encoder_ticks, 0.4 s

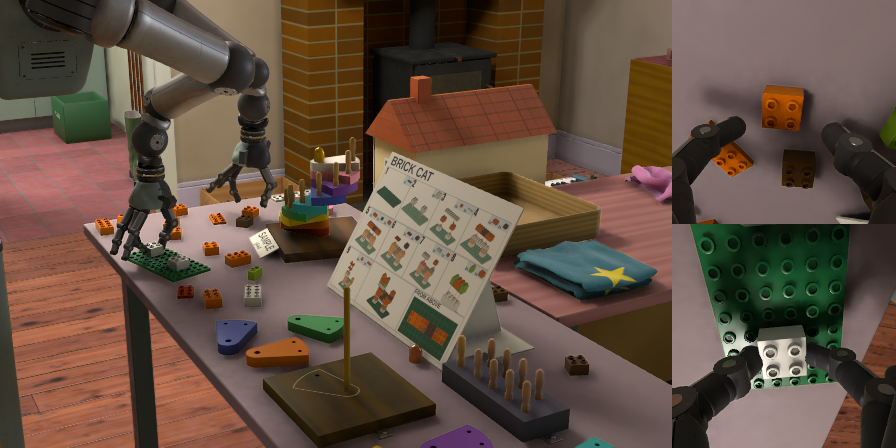R joints 65 -10 -116 89 -68 -22 -7, 271 101 33, -4 -1 -100, -95 -30 4, 25, tips 0 -23 144, 23 82 144, 0 20 146, -23 82 144. L joints 81 28 -125 68 -55 6 -95, 567 276 48, -5 4 -100, 65 -76 -7, 53, tips 0 36 145, 23 -103 129, 0 -35 147, -23 -103 129. Torso joints 865. Base. Camera -237 -1872 757, 41 85 -32, 90 -44 -1
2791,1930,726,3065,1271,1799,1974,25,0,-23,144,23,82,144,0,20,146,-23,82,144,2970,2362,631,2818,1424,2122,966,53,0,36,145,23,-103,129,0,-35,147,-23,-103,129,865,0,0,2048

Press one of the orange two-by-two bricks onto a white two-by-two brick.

2789,1931,725,3059,1276,1802,1966,10,0,2,133,23,81,144,0,-16,127,-23,81,144,2970,2362,631,2818,1425,2122,966,54,0,37,144,23,-102,129,0,-35,147,-23,-102,129,865,0,0,2048
